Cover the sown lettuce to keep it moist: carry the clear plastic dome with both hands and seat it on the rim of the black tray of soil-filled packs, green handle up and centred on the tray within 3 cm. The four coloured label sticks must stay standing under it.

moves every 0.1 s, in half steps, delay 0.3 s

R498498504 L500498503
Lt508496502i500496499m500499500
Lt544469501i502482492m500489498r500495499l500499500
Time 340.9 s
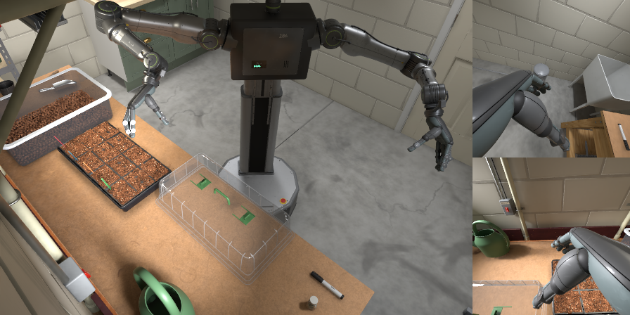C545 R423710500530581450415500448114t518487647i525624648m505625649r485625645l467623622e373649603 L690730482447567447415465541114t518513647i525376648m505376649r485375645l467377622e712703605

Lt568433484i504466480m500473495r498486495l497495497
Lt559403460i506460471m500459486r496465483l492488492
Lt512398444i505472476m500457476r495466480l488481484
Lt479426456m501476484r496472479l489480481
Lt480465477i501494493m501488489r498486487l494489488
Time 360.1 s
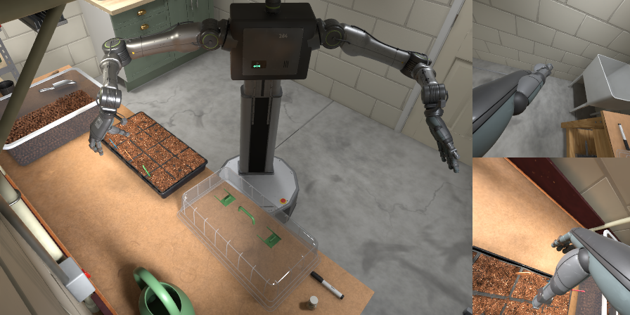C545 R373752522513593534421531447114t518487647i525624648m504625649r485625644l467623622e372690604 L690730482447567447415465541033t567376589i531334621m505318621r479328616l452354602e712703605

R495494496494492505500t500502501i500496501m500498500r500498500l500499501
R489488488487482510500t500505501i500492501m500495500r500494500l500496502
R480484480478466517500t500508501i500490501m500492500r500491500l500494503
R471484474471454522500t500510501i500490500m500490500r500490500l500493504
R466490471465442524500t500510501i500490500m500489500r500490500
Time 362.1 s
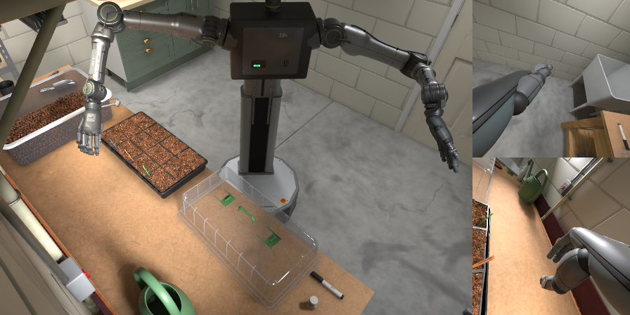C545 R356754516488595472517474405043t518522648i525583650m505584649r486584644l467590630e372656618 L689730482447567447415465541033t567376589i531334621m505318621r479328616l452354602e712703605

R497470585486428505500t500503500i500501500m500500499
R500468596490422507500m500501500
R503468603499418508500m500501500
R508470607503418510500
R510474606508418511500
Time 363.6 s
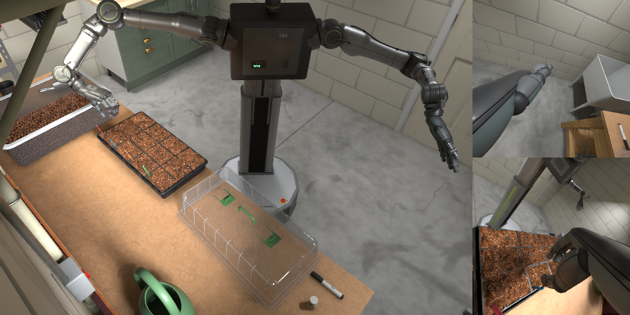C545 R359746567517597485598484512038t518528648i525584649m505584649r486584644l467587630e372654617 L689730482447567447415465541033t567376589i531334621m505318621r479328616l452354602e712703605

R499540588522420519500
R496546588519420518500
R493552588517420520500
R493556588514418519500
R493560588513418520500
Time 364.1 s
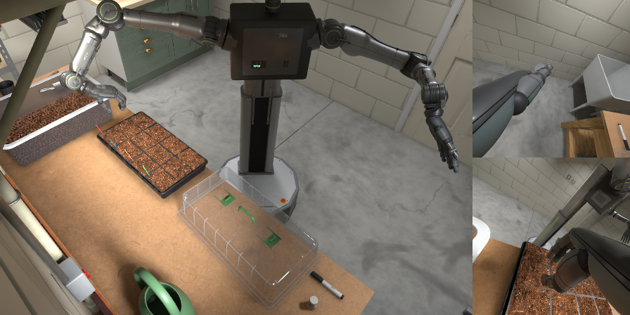C545 R359753586508599507580490559038t518528648i525584649m505584649r486584644l467587630e372653617 L689730482447567447415465541033t567376589i531334621m505318621r479328616l452354602e712703605

R492562589510418520500
R492566592506418518500
R491570594500418517500
R491570582497428512500
R488568554494446509500
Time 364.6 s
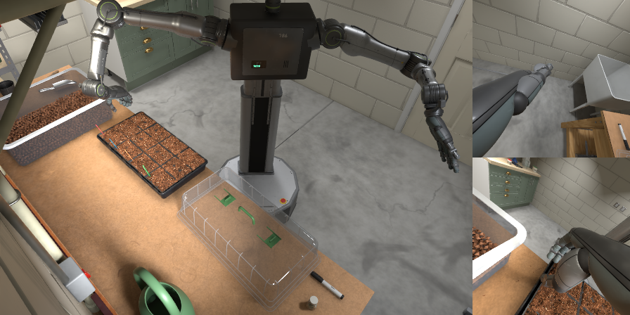C545 R356765603489598515539491592038t518528648i525584649m505584649r486584644l467587630e372653619 L690730482447567447415465541033t567376589i531334621m505318621r479328616l452354602e712703605

R482566523494464505500
R476564498495480504500
R472564483
R474560475
R477554472
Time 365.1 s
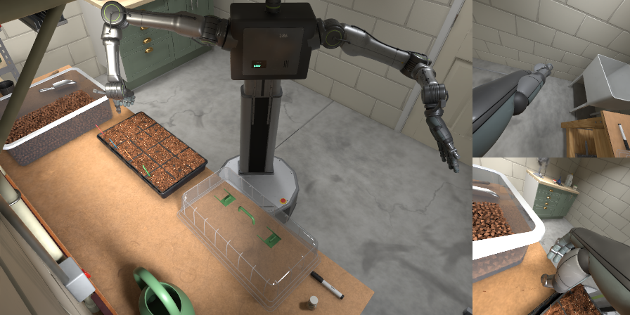C545 R352778614479598507505494600038t518528648i525584649m505584649r486584644l467587630e372664634 L690730483447567447415465541033t567376589i531334621m505318621r479328616l452354602e712703605

R487544472
R497534472
R514522472
R528512471
R543504470
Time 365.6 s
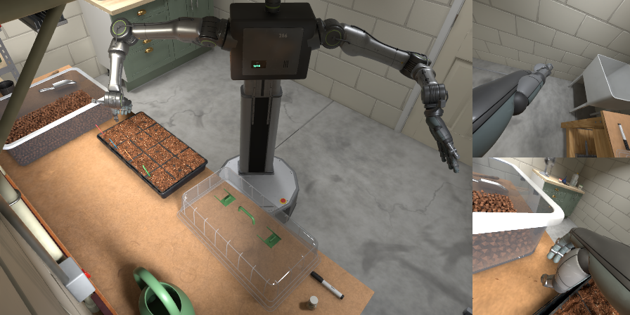C545 R348788608479597507503494600038t518528648i525584649m505584649r486584644l467587630e374687641 L689730482447567447415465541033t567376589i531334621m505318621r479328616l452354602e712704604

R551500469
R560500467t497498500
R563500465t496497500
R560500467t495497500
R557500469t495496500
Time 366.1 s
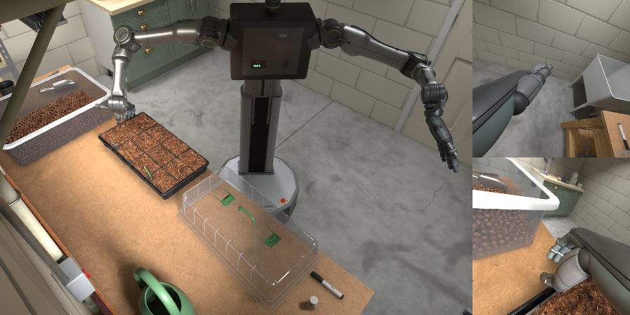C545 R355789603478597506504494600036t521530648i525584649m505584649r486584644l467587630e376694640 L689730482447567447415465541033t567376589i531334621m505318621r479328616l452354602e712704604

R549500475t495496500
R542500479t495496500
R528500487t495496500
R517500492
hold
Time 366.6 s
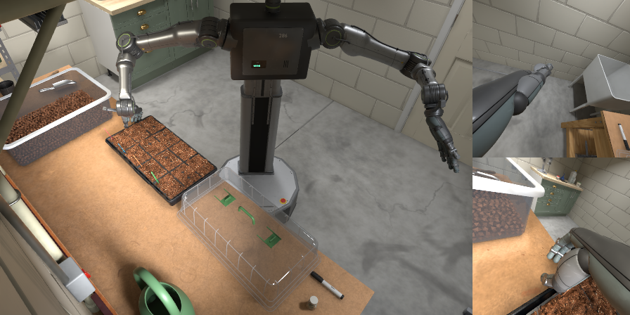C545 R365789597478597506504494600037t519529648i525584649m505584649r486584644l467587630e377702639 L690730482447567447415465541033t567376589i531334621m505318621r479328616l452354602e712703604

Rt496496500
hold
hold
hold
hold
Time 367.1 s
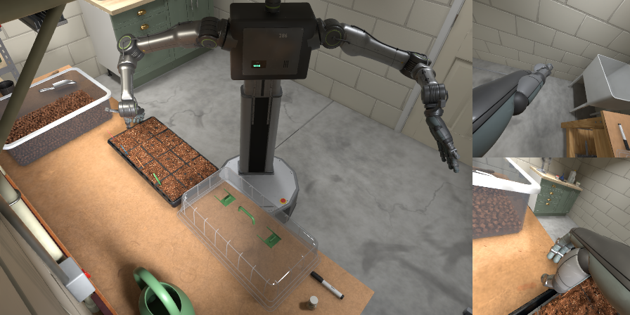C545 R367789596478597506504494600038t518528648i525584649m505584649r486584644l467587630e378703638 L689730482447567447415465541033t567376589i531334621m505318621r479328616l452354602e712704604

hold
hold
hold
hold
Rt496496499
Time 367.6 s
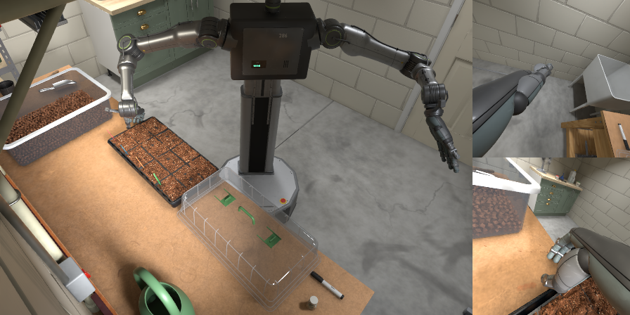C545 R367789596478597506504495600038t518528648i525584649m505584649r486584644l467587630e378703638 L689730482447567447415465541033t567376589i531334621m505318621r479328616l452354602e712704604

hold
hold
hold
hold
Rt497496501
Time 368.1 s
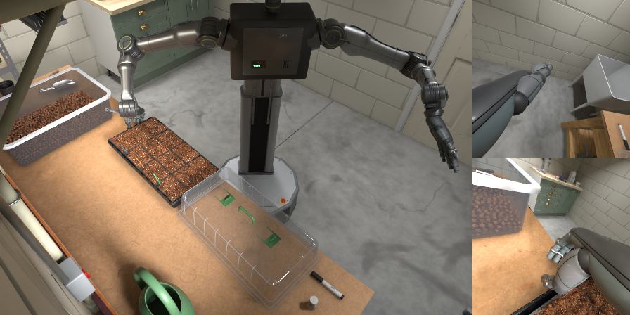C545 R367789596478597506504494600038t517528647i525584649m505584649r486584644l467587630e378703638 L689730482447567447415465541033t567376589i531334621m505318621r479328616l452354602e712704604

hold
hold
R506500498
R511500494t498497500
R514500492t498498500
R516500491
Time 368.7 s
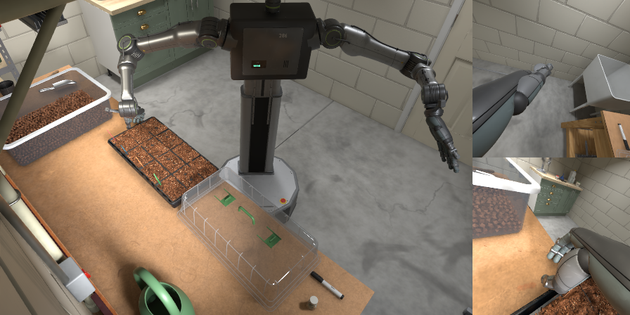C545 R367789596478597506504494600039t517527648i525584649m505584649r486584644l467587630e378703638 L690730482447567447415465541033t567376589i531334621m505318621r479328616l452354602e712704604

hold
R506498498t499501500i500498500m500499501r500499500l500499500
R494496509t500505500i500495500m500496501r500496500l500495500
R484486519i500495500r500496500
R482456523i500498500m500499500r500496500
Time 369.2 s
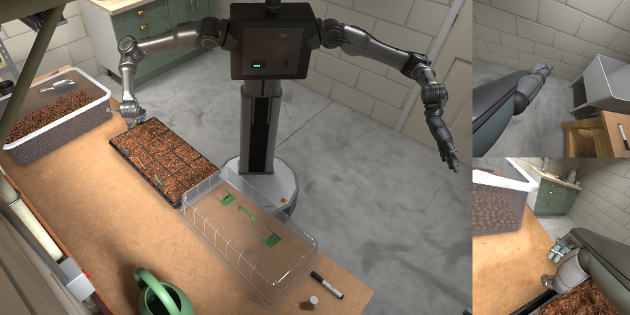C545 R369789595478597506504495600038t518527648i525584649m505584649r486584644l467587630e378705638 L690730482447567447415465541033t567376589i531334621m505318621r479328616l452354602e712704604

R484424519t501508498i500496499m500498499
R493410510t500501500i500499500
R498414504t500503499i500497499m500498499
R503426500t499497501i500501500m500499500
R503432500
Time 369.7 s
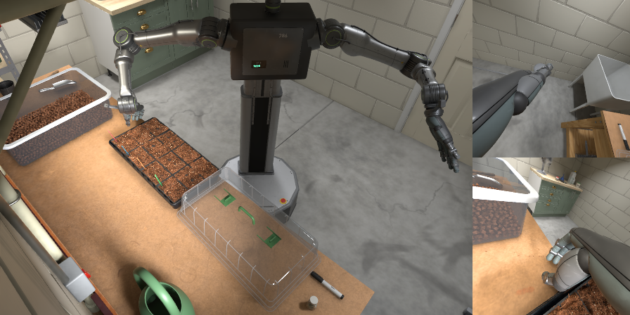C545 R366781598478597506503495600025t519536647i525577649m505579649r486579644l467582630e374688636 L689730482447567447415465541033t567376589i531334621m505318621r479328616l452354602e712703604

R513436488500502497500
R540444457496510491500
R573452420491518484500
R593458394487524480500
R604464382484526475500
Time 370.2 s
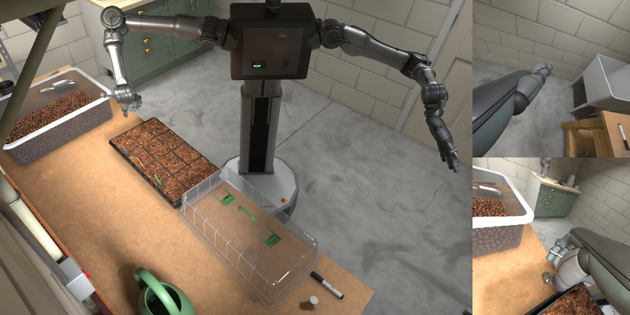C545 R368767596479598506504495600027t518533648i525578649m505578649r486579644l467582630e371660623 L690730482447567447415465541033t567376589i531334621m505318621r479328616l452354602e712703604

R606468378482526473500
R610472377481526472500
R610474377478526471500
R610476374478526471500
R610478374480524470500
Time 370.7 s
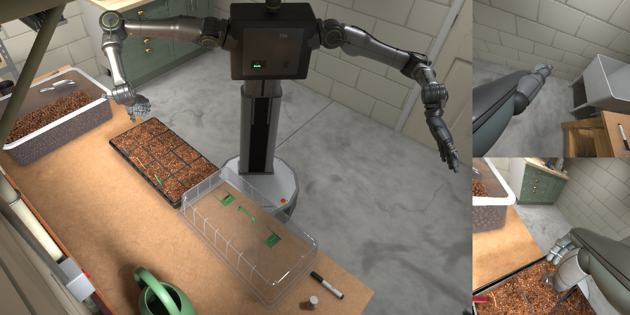C545 R388760573494600499521503598027t518533648i525578649m505578649r486579644l467582630e370671618 L690730482447567447415465541033t567376589i531334621m505318621r479328616l452354602e712703605

R612480373481524469500
R612480373481524469500
R612480373483524470500 L494498499500502500500
R612480373484522472500 L483500490500506503500
R612480373484522472500 L463504478499512506500
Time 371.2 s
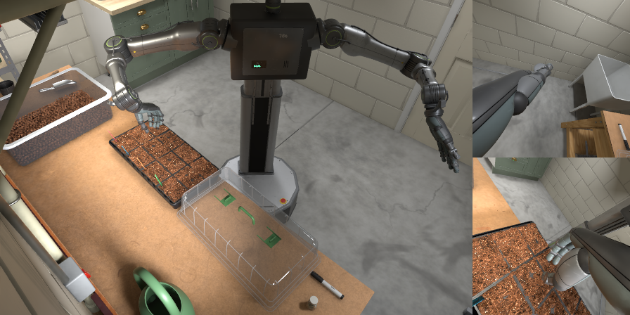C545 R410756548512598486539509592027t518533648i525578649m505578649r486579644l467582630e373696607 L690730482447567447415465541033t567376589i531334621m505318621r479328616l452354602e712703605

R611482371487520472500 L438508461499520508500
R611482371488520474500 L413512445500528513500
R611482371491520474500 L391514432501536514500
R609480372491520474500 L374516422500542517500
R609480372492518476500 L366516418500544517500
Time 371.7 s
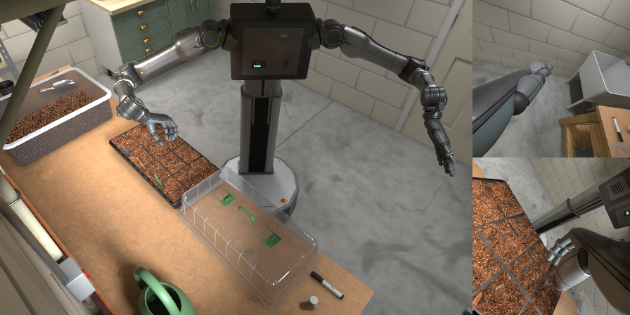C545 R432752523526593475553508584027t518533648i525578649m505578649r486579644l467582630e384718587 L682731477441564452421462548033t567376589i531334621m505318621r479328616l452354602e708711598

R610480374493516478500 L363516418500546517500
R610480374496516478500 L360514418499544516500
R612480373497514480500 L360514418499544516500
R612480373500514483500 L359514419499544516500
R615480373501512484500 L357514420500544517500
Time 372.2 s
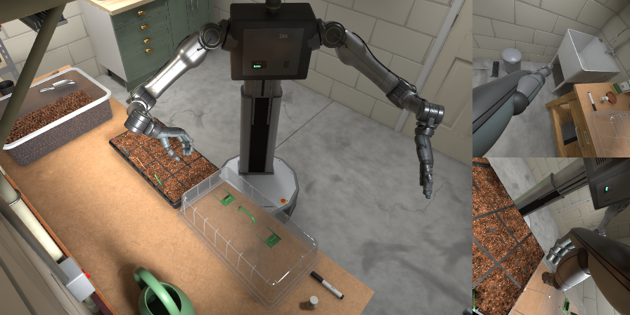C545 R454748497537587467564502577027t518533648i525578649m505578649r486579644l467582630e402732564 L656734462422557473443454568033t567376589i531334621m505318621r479328616l452354602e692727574

R616482375502510486500 L357514423500544517500
R617484376503508488500 L355514424499542516500
R618486378504506489500 L353514425501542514500
R621490378507504492500 L351512429501542514500
R624494382506504495500 L349510433501542514500
